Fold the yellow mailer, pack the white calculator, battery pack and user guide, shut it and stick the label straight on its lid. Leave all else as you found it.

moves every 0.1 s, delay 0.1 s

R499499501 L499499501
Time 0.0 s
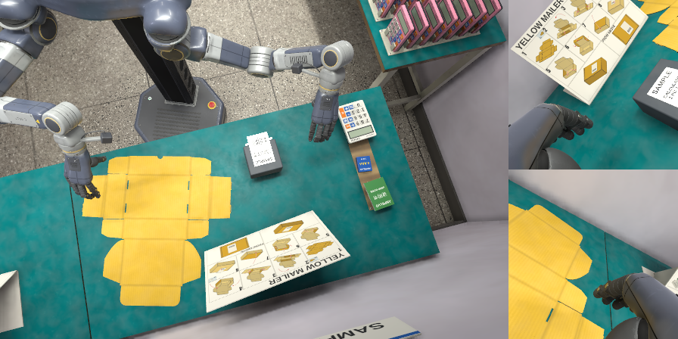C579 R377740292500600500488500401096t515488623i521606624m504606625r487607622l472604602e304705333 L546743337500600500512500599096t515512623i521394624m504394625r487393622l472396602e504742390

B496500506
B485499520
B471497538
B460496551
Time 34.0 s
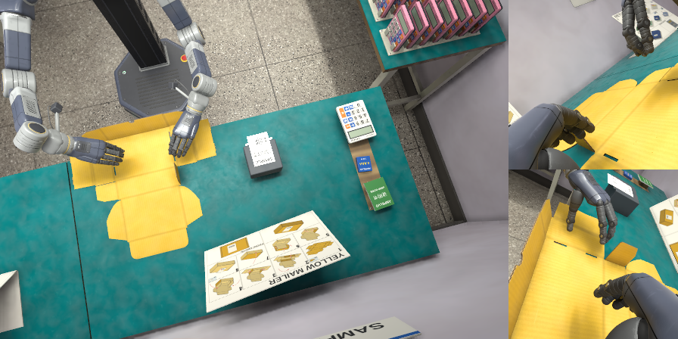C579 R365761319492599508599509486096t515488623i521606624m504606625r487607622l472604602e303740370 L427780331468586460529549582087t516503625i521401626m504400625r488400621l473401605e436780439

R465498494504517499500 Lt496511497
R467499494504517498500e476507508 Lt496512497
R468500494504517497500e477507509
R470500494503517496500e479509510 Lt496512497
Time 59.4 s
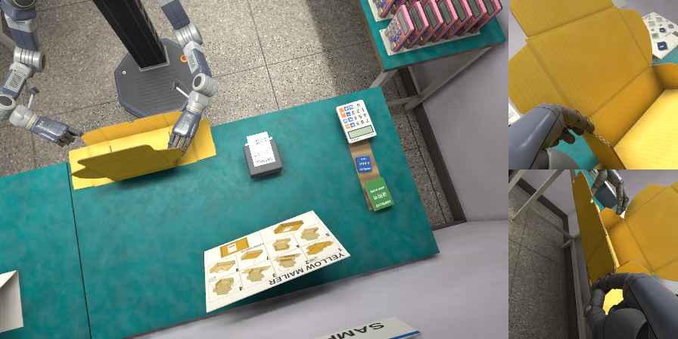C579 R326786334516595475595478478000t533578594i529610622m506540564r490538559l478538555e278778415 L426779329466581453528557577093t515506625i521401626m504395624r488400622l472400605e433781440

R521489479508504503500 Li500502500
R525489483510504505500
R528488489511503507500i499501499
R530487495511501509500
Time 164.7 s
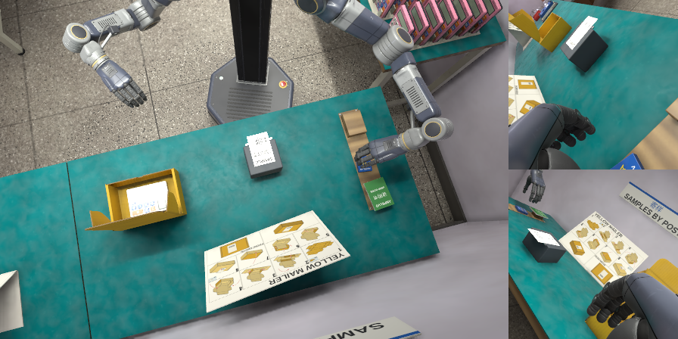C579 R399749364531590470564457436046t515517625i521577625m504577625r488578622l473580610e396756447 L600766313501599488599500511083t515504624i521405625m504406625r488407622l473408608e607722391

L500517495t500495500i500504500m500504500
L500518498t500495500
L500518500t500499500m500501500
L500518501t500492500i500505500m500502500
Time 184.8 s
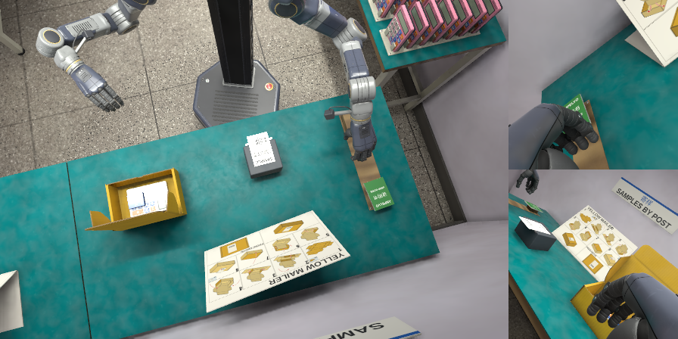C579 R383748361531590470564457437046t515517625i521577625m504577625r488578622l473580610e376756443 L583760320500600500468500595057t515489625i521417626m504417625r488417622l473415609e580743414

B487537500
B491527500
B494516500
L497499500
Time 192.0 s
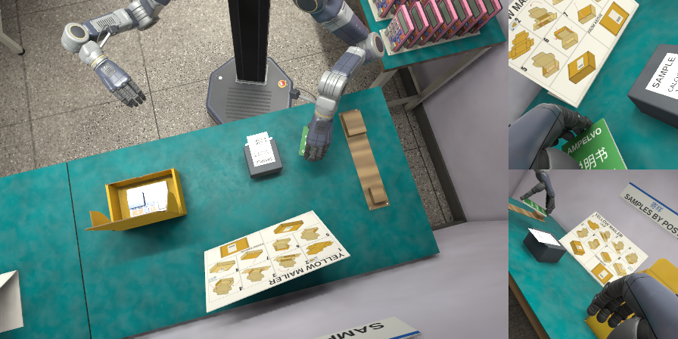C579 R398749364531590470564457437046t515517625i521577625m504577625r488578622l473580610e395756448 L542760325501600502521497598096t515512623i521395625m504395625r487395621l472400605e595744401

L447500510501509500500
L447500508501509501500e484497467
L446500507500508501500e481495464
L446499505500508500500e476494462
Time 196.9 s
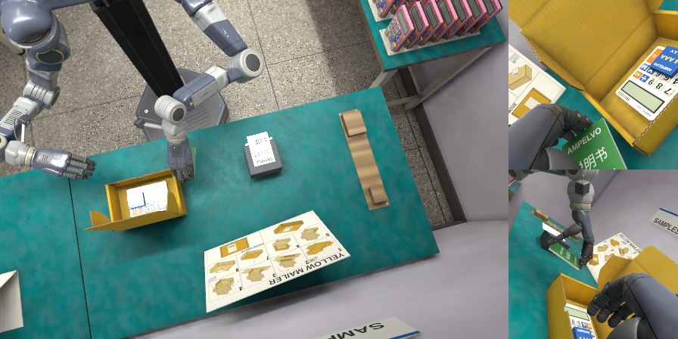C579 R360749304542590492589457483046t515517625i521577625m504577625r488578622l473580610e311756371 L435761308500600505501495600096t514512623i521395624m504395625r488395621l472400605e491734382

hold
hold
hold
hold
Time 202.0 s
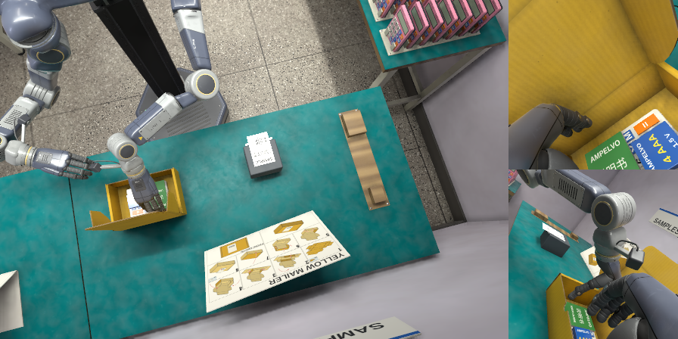C579 R360749304542590492589457483046t515517625i521577625m504577625r488578622l473580610e311756371 L406768281500600500476500597096t515516621i521393623m504389623r487389619l471391600e457726361

R495496495505503499500 L504490512t500498501i500502500m500502501r500503501l500505503
R489493489509507499500 L507481523t500490503i500512502m500511502r500511502l501511507e519500504
R488491487511508499500 L507474523498500500500t500489503i500513501m500512502r500512502l501511506
R489491488511508498500 L503470519497500499500t500491502i501511500m500510501r500509501l500510505
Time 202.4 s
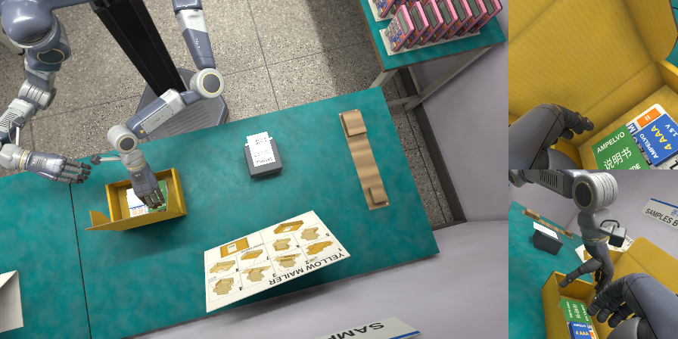C579 R357747300543590498587458473046t515517625i521577625m504577625r488578622l473580610e309754369 L408763287500600500476500597096t515511623i520401626m504396624r487396621l472400605e461726362

R489492487511508498500 L501468515496500499500i501510499m500511500r500512500l500508503
R490493487511508498500 L500467513494500499500t500498500i500512500m500513500r500513500l500508503
R491492486511508498500 L500466511493500498500t500510497i500513500m500513500r500513500l500511501e506489497
R492491486510508499500 L500466509492500497500i500513500m500512500r500513500l500514501e504486495
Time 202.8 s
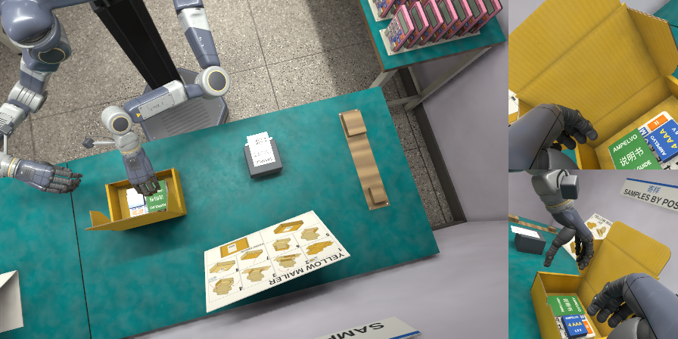C579 R352744294546588508581462456046t515517625i521577625m504577625r488578622l473580610e305750365 L408749292501600491476509597076t515504624i521416625m504411625r487411621l472411609e466724362

R492492486510508499500 L500465506492500498500t500509498i500505500m500512500r500512500l500511500
R493493486511507498500 L500465503493500498500t500504499i500505500m500511500r500510500l500504500
R494492486511507498500 L500466500493500498500t500499501i500501500m500499500l500502500
R495492485511508499500 L499466497492500498500t500491503i500505500m500498500r500503500l500502500
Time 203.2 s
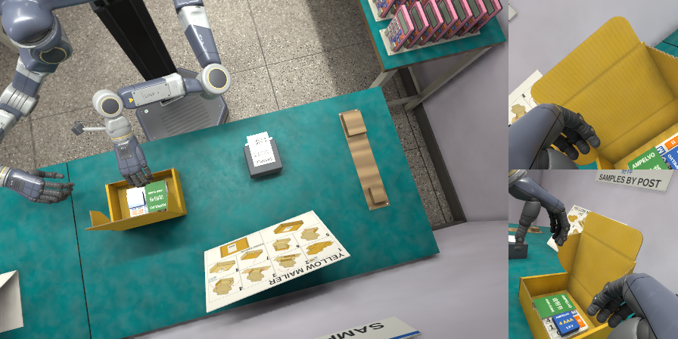C579 R349741288550585518574468441046t515517625i521577625m504577625r488578622l473580610e302745359 L408734293505598480477521595075t515515621i521426625m504425625r487425621l472423609e467718360

R495492484511508499500e494485488 L499466494492500498500t500493503i500502500m500503500e497482495
R496492483510508498500e494485487 L500467492493500498500t500490502m500505500e497481495
R497492481510508498500 L500468490493500498500m500505500e496482495
R499493478511508499500 L500469488492500499500t500488500e496484496
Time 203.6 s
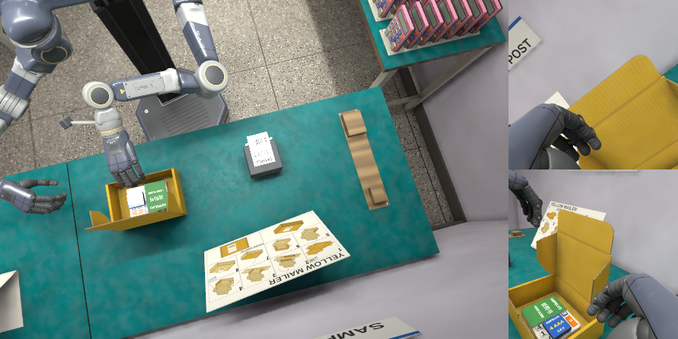C579 R347737280555580525566477428046t515517625i521577625m504577625r488578622l473580610e299739354 L408720289508595469478532592063t515505625i521428625m504426625r487427621l473425609e466711358

R502493472510508499500 L500471484493500499500t500489500
R505494468508507499500 L500475480494500499500t500489500
R510496467505504499500 L501484475496500499500t500489500
R516498467 L503493470t500488500
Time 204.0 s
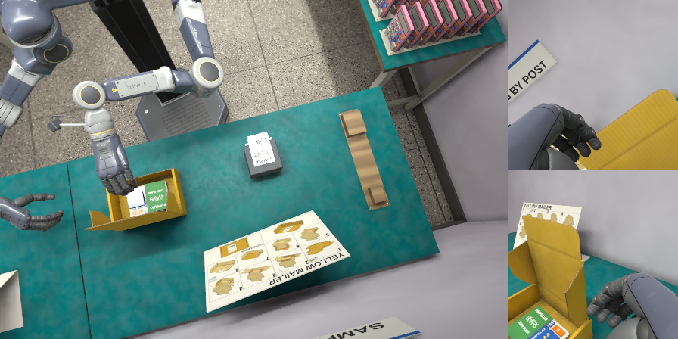C579 R348734267559575530557487419046t515517625i521577625m504577625r488578622l473580610e300731344 L408708281509591460478541589049t515492625i521428625m504428625r487427621l473425609e463704356

R524499471 L503498468t500492500
R530499477e514489477 L504500467499500500500t500495499i500503500m500501500
R533498480 L504501468t500496499i500499500m500500501
R532499483 L504501471t500495499i500501500m500501500
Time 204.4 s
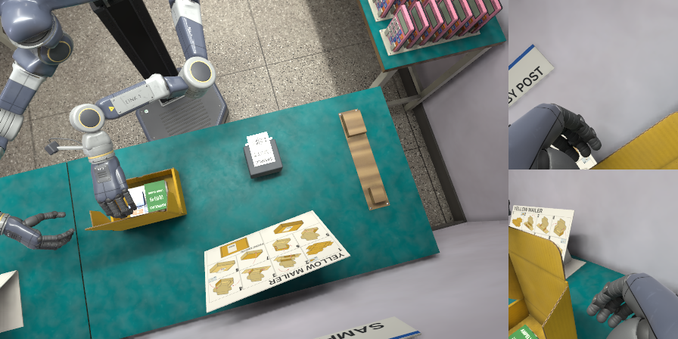C579 R359734255559574531557488419046t515517625i521577625m504577625r488578622l473580610e306726333 L409707265510591460478541588038t516482624i521429625m504428625r487427621l473425609e458701355

R521499491 L502501483t500490499i500503499m500502499
L501500495t499499501i500499500m500499500
Lm500499500
R500498502500500500500 L500499503499500500500
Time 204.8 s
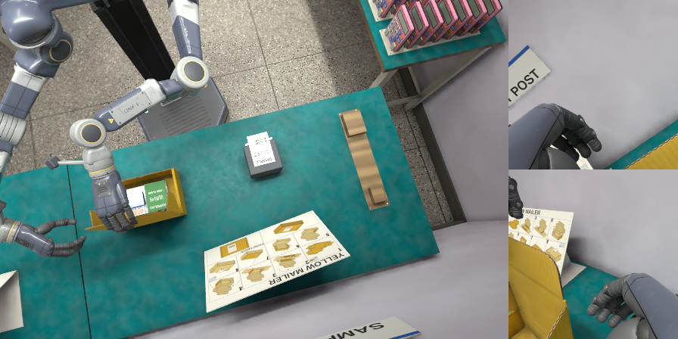C579 R366734250559574531557488419046t515517625i521577625m504577625r488578622l473580610e310725328 L410708259510591460479542588033t515476624i521429625m504429625r487427621l473425609e453699354

L501500502t500501500
hold
hold
hold
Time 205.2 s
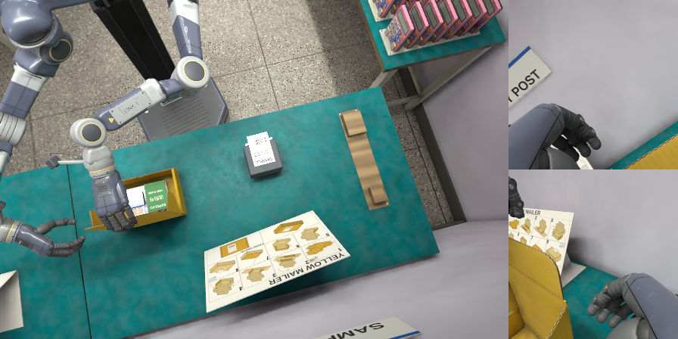C579 R366734250559574531557488419046t515517625i521577625m504577625r488578622l473580610e310724328 L410708259510591459479542588036t515479625i521428625m504428625r487427621l473425609e454700354

R500499503 L500499503
hold
R501499502
hold
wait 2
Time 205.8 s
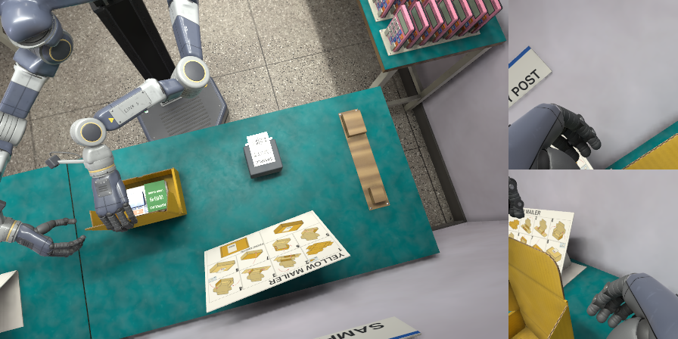C579 R366734251559574531557488419046t515517625i521577625m504577625r488578622l473580610e310725328 L410708259510591459479542588036t515479624i521428625m504428625r487427621l473425609e454700354

L500506502t500495500i500505500m500505500r500505500l500504500
L500513502e503505501
L501516502t500495500i500505500m500505500r500505500l500504500
L501515502t500495500i500505500m500505500r500505500l500505500
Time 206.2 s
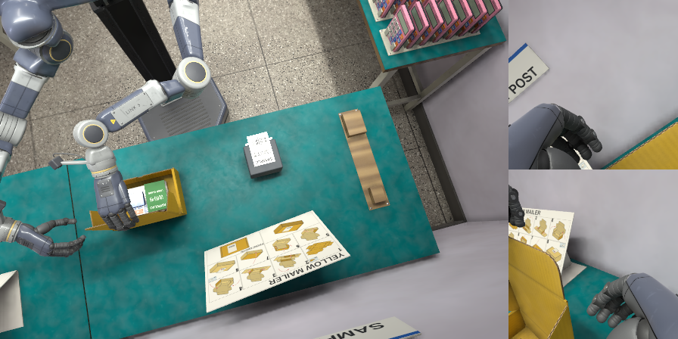C579 R366734251559574531557488419046t515517625i521577625m504577625r488578622l473580610e310725328 L409712259510591459479542588027t515474624i521432625m504432625r487431621l473428609e454701355

L500515502t500495500i500505500m500505500r500504500l500505500
L500515502t500495500i500505500m500505500r500505500l500505500
L501509501t500496500i500505500m500505500r500505500l500506500
Lt500495500i500505500m500505500r500505500l500506500
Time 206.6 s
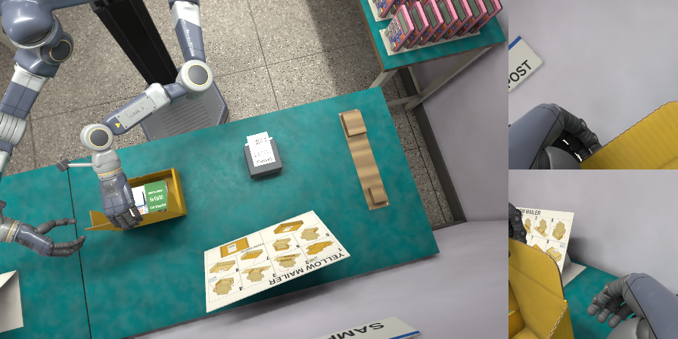C579 R366734251559574531557488419046t515517625i521577625m504577625r488578622l473580610e310725328 L409719259510591459479542588016t515469625i521438625m504438625r487437621l472434610e456705355

L501499502t500495500i500505500m500505500r500505500l500506500
Lt500495500i500505500m500505500r500505500l500506500
Lt500495500i500505500m500505500r500505500l500506500
Lt500500499i500506500m500505500r500505500l500501499
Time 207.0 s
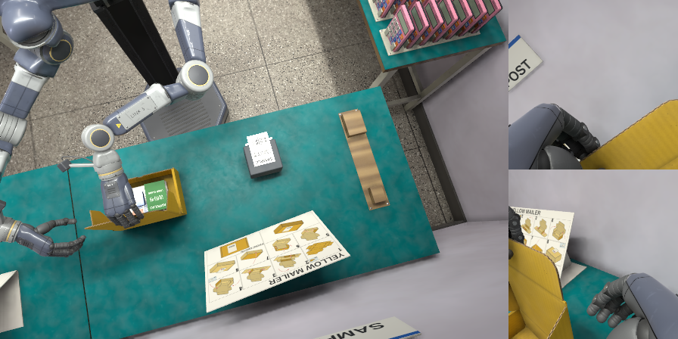C579 R366734251559574531557488419046t515517625i521577625m504577625r488578622l473580610e310725328 L410719259510591459479542588005t515464625i521444626m504444625r487443622l472441610e456705355

Lt500497499i500502500m500501500r500506500l501502499
L500500502499500500500t501487496i499505498m500501499r500505500l501503499
L499500508493500498500t502476491i499509495m501503497r501503499l500501500
L498501515486499497500t504470487i499512494m501506497r501505498l501502500
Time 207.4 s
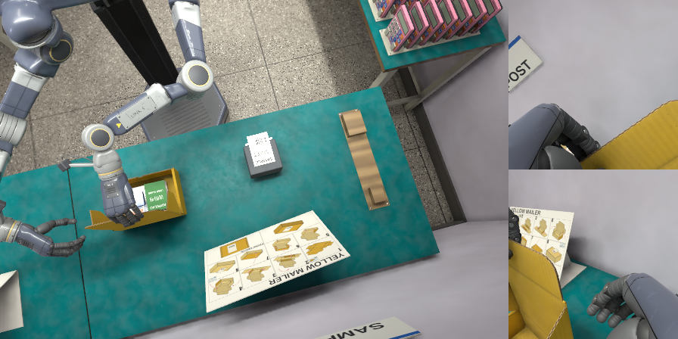C579 R366734251559574531557488419046t515517625i521577625m504577625r488578622l473580610e310725328 L409719259510590457479544587001t515463625i521448625m504447625r487447623l472442609e456705355

L497502517483499496500r501506497l501503499
L497502517482500496500t503473488i499513494m500506497e512514505
L496503516482500496500
L497504514483499496500
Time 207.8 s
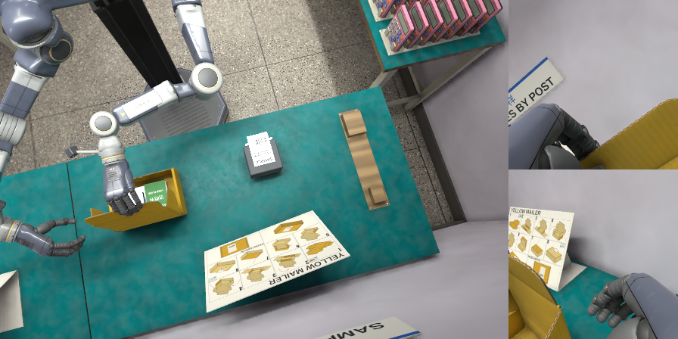C579 R366734251559574531557488419046t515517625i521577625m504577625r488578622l473580610e310725328 L408719265515576437483565574000t515462624i520448625m504448624r487447622l472442609e462712357

L497506513483499496500
L498507512482500496500
L498509511482500496500
L498510509483499497500e498512504
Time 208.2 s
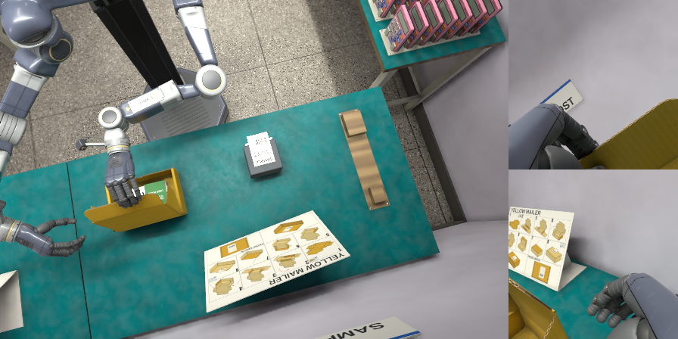C579 R366734251559574531557488419046t515517625i521577625m504577625r488578622l473580610e310725328 L407721271520553418488585552000t515461624i520448625m504448624r487447622l472442609e465720361

L499513509483499497500e497510503
R500499501 L499515509483499496500
L499518507483499496500
L499521506483499497500
